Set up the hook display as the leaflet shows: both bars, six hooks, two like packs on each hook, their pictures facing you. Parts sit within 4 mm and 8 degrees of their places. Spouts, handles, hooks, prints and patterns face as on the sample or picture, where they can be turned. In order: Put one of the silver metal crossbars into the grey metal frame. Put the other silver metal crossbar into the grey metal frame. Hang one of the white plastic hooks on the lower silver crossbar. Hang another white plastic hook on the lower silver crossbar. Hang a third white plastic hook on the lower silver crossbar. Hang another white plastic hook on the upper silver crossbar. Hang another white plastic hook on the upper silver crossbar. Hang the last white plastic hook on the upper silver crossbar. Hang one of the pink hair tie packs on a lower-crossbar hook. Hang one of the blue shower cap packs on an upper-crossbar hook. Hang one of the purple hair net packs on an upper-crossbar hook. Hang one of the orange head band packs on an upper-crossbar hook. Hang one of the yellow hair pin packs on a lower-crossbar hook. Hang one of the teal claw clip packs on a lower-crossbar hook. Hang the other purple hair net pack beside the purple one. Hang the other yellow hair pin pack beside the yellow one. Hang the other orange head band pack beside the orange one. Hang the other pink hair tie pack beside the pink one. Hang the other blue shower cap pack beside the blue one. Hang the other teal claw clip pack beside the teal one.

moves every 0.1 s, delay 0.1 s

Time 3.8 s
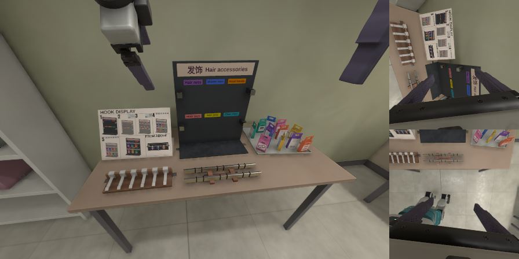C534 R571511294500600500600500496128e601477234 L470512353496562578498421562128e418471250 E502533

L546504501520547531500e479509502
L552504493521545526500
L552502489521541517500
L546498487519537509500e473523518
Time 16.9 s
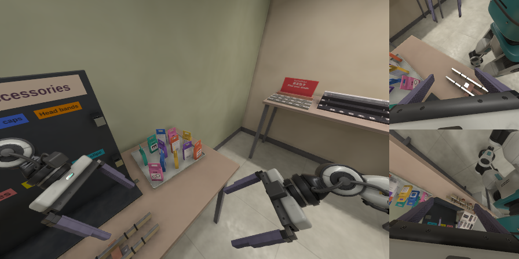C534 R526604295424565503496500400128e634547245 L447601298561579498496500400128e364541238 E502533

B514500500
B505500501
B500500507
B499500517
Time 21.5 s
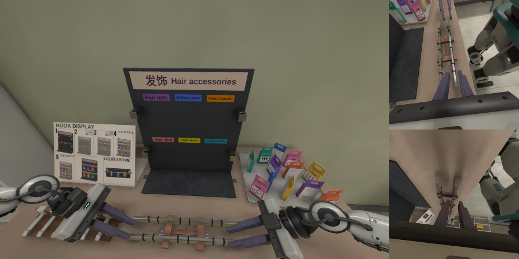C534 R528629289425566504495500400026e633555244 L450626293562578496494500400026e364545241 E502533

R500518500501500500500 L500519501
R500521500 L500521500
R501520501 L500520500501499501500
R501515501 L500515501
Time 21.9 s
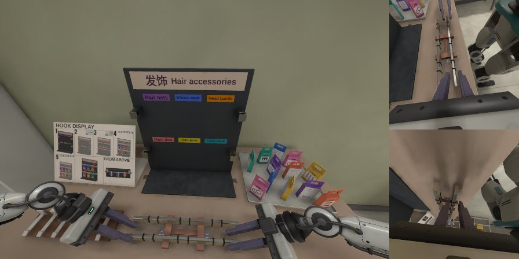C534 R528636289425565504495501400026e632558245 L450633293562578497494501400026e365547244 E502533

R500509501501500500474e498502504 L500509500500500500474
R500504500 L500504500500500500500
R500501500
hold
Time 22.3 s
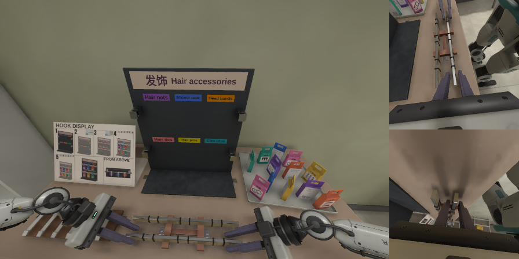C534 R528641289424565505495502400026e631560247 L450638293561579498495501400026e366548245 E502533

hold
hold
R500499500 L500499500
R500493500 L500493500
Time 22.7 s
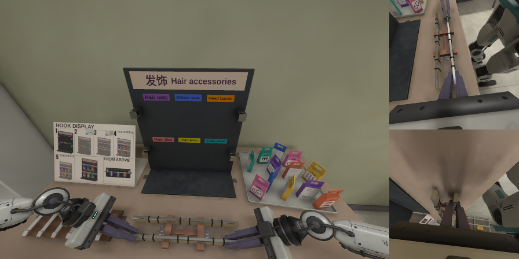C534 R528641289425565505495502400009e631559247 L450638293561579498495501400010e366548245 E502533

R500486501 L500486501
R500476503 L500476502
R501469506 L500469506
R501468516 L501469516
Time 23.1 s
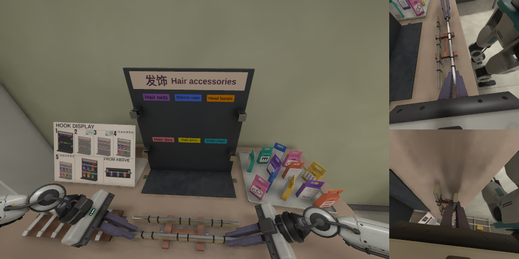C534 R528635290425566505495502400009e632557245 L450632294561579498495502400010e365546243 E502533

R502471527 L501471527e503494515
R502469537499500500500 L501469538e506492524
R502466544 L502466544
R503465547 L502464547500500500500
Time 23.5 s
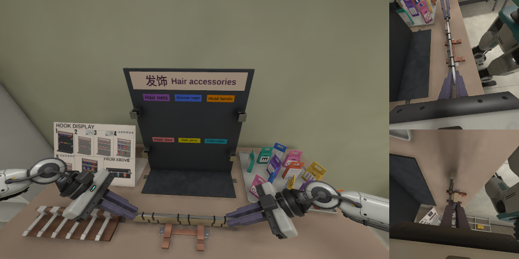C534 R529621301425566505495501400009e632553249 L450618305561579498495501400010e366544248 E502533

R503464548 L502464549500500500500
R503464548500501500500e486490527 L502464549
R503465547e484488528 L502465548
R502468544e483490526 L501469544500499500500
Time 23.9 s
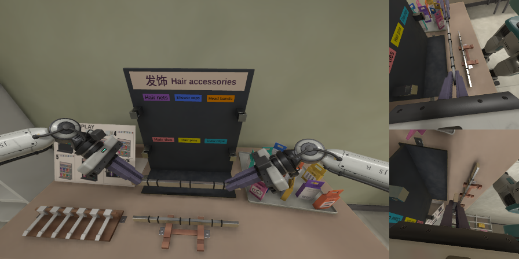C534 R530605322425566504495500400009e626550261 L452602326562579497494500400010e373541264 E502533

R502475541e481492526 L501475541
R502485541 L501485541
R503495541 L502495541
R503501536500501500500 L502501536
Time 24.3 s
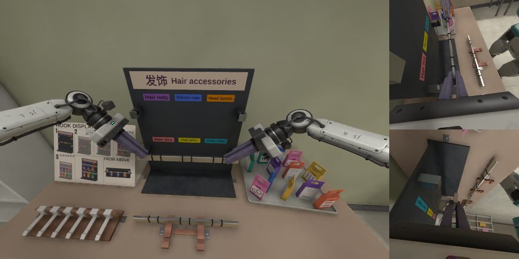C534 R531593341425566504495500400009e617546273 L452590345562579496494500400010e384537278 E502533

R502504528 L501504528
R501503516 L500503517
R500501507 L499501507
hold
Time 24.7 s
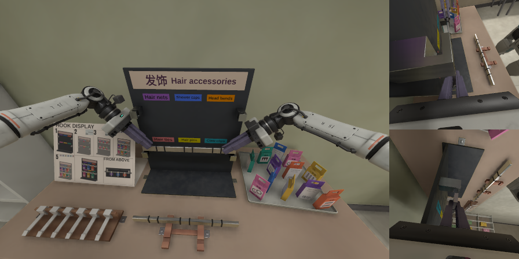C534 R532594353425566504495500400009e609548280 L453591357562578496495500400010e394538287 E502533

hold
hold
L500500500
R501500500
R501503500 L500503500
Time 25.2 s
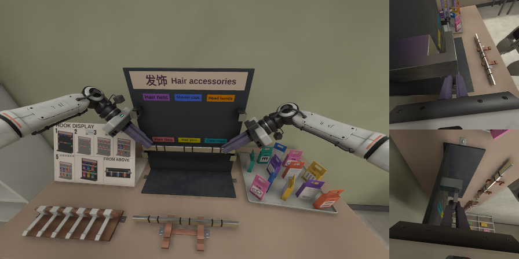C534 R531594354425566504495500400009e609548281 L453591358562579497495500400010e394538287 E502533

R501507500 L500507500
R501511500 L500512500
R500514500 L499514500
R500514500 L499514500e501501500
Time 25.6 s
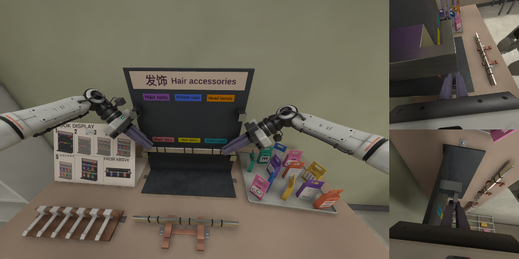C534 R532597354425566504495500400009e609549281 L453594358562578497495500400010e394540287 E502533

R501511500 L500511500e501500502
R501506500 L500506500500500501500
hold
hold
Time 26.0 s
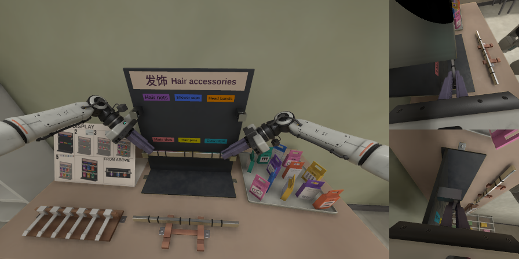C534 R532602354425566504495500400009e608551281 L453599358562579497495500400010e394541287 E502533

R500500501500500500516 L499501500500500500517
hold
hold
hold
hold
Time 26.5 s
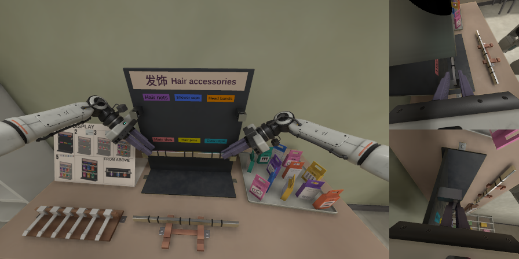C534 R532602354425566504495500400009e608551281 L453600358562579497495500400027e394541287 E502533

hold
R501498499 L500497500
R502494499 L499493500
R504486500 L497486500
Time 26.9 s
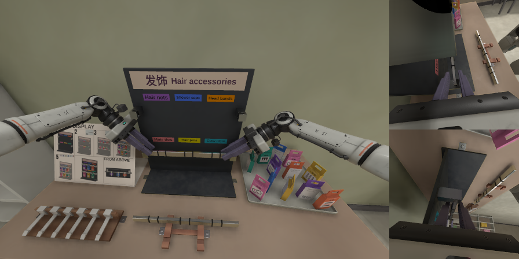C534 R532602354425566504495500400025e608551280 L453599358562579497495500400027e394541287 E502533

R506478500 L495477501
R507476497 L494475499
R506480494 L495479496
R503487485 L496486487
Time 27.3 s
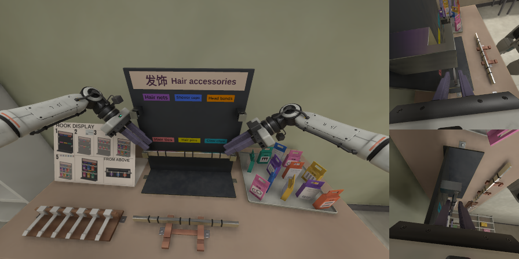C534 R534594353425566504494500400025e610548279 L451591358562579497495500400027e393537286 E502533

R500494473 L497493474
R499503465 L498502466
R497513463e521501477 L500512463500500499500
R496524463 L502523464499500497500
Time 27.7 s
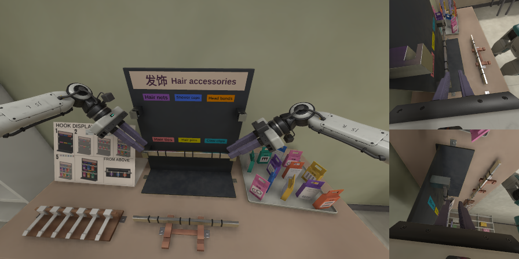C534 R535591343425566505494500400025e618547272 L450587348562579497495501400027e384536279 E502533

R494534462 L504534464499501495500
R494542460 L505541462499501494500
R494545457 L506545459499500493500
R494545457 L506546458499500493500
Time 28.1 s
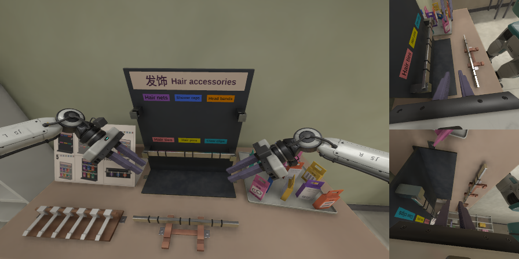C534 R532605325425566504494500400025e626551261 L451602331566575497495500400027e375543266 E502533

R493543459 L505546458500500494500e489510477
R494536465 L505541463500500495500
R497526474 L504533470500500495500
R498517484 L502523479499501497500
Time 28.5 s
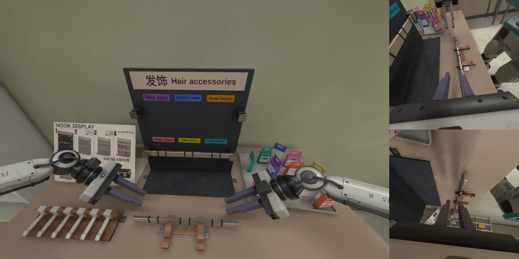C534 R529624308424565504494500400025e629556253 L454621313573568497495500400027e369548255 E502533

R499508493 L501512489
R500502498 L501505496500500500500
L500502499
R500500500
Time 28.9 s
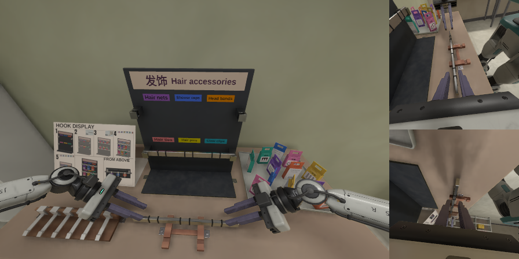C534 R529628303425565504494500400025e630557251 L455628307575566496495500400027e368550253 E502533

hold
hold
R500503500 L500503500
R500507500e499499503 L500507500
R500513500 L500513500
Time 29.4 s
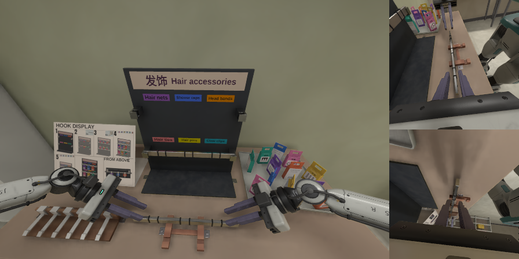C534 R529629303425566504495500400025e630557251 L454629307575566496495500400027e368550253 E502533

R500518501501500500500 L500518500
R500521500 L500521500501500499500
R500520500 L500520500
R500515501501500499500 L500515500
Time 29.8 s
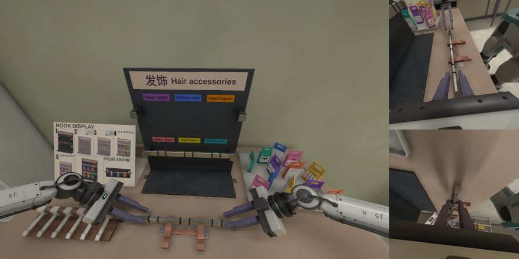C534 R529636303424565504495501400025e629560253 L454636307576565496495501400027e370553255 E502533

R500509501501500499474 L501509501500500500474
hold
R500501499
hold
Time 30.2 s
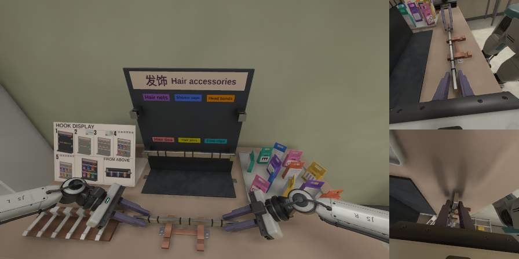C534 R529641303425566505495501400025e628562254 L455641307576565496494501400027e371555256 E502533

hold
hold
R500499500 L499499500
R500493500 L499493500
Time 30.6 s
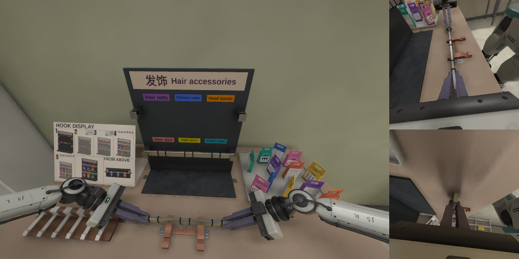C534 R529641303425566505495501400009e628562253 L455641307576565497495501400010e371555256 E502533

R500486501 L500486500
R501475502 L500475501
R501466504 L500467503500500500500
R501462508 L500463508
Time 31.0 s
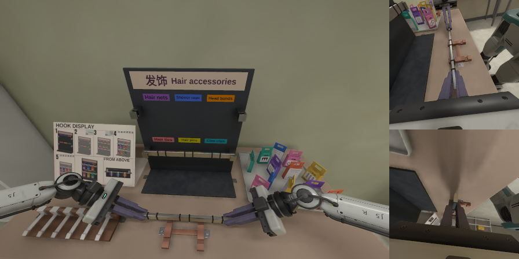C534 R529632304425566505495502400009e629559253 L455632308576565497495501400010e369553254 E502533

R501461514 L500461514
R501455520 L500455520e501487506
R501449523 L500449523
R501446524e496482512 L501446524
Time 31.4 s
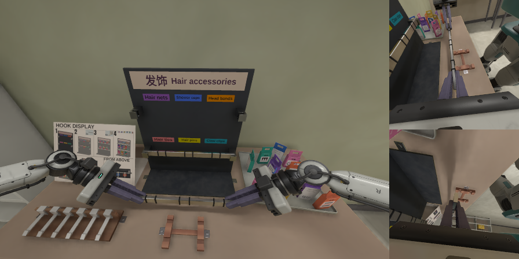C534 R529613311425566505495501400009e630553253 L455613315575566497495501400010e369547254 E502533

R502445525500500501500e495481513 L501445525
R502445525 L501445525
R501445525 L501445525
R501445525500500501500 L501446525
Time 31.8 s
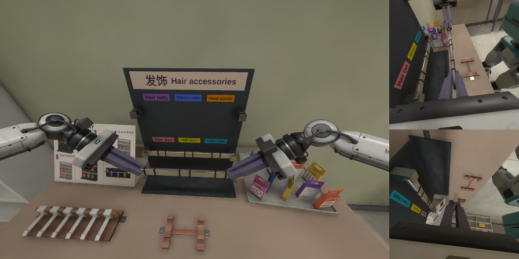C534 R530589322425566505495501400009e628545259 L455589326575566497495501400010e371542260 E502533

R501444525 L501445525499500500500e514482522
R501445525 L501445525e516480522
R502445525500500501500 L501446525e519479523
R502447524 L501449524e521479522
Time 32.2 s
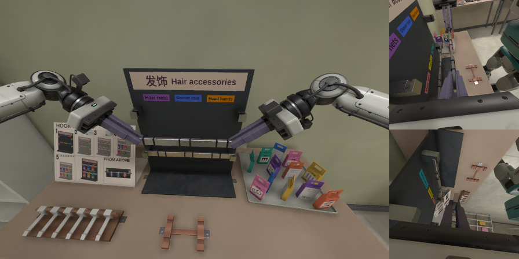C534 R530565333425566504495500400009e622537268 L456564337575566496495500400010e377535269 E502533

R501452523 L500453523e523479521
R501464523 L500464523
R502476525 L501477525
R502489528 L501490528
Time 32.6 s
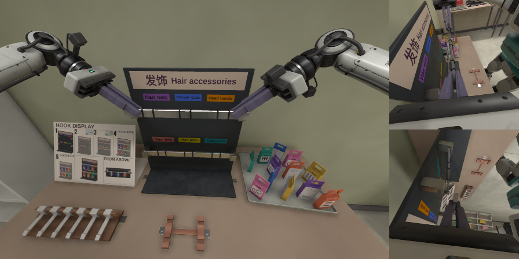C534 R531545343425566504495500400009e612528276 L456545347575566496494500400010e388525280 E502533

R502498528 L501499529
R501502520 L501503520
R501501510 L500502510
R500500503 L499500503
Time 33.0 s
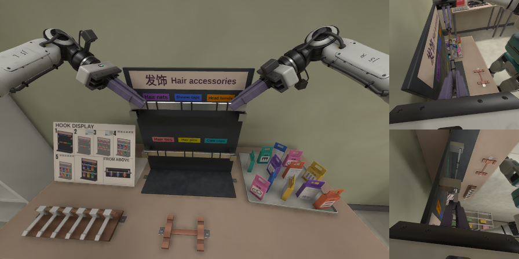C534 R531544353425566504495500400009e603526283 L457544357576565496494500400010e400523288 E502533

hold
hold
hold
L500500500
R501500500 L500501500
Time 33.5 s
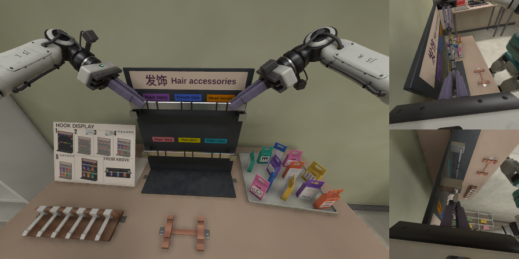C534 R531545354425566504495500400009e603526283 L457544358576565496495500400010e401523289 E502533

R501501500
R501502500 L500502500
R501505500 L500505500
R501508500 L500509499
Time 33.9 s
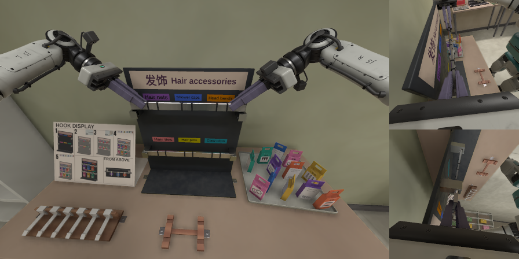C534 R532545354425566504495500400009e603526283 L457545358575566496495500400010e401523289 E502533

R500512500 L499512500
R500513500 L499513500
R501511500e504503498 L500512500
R501508500e504501497 L500508500
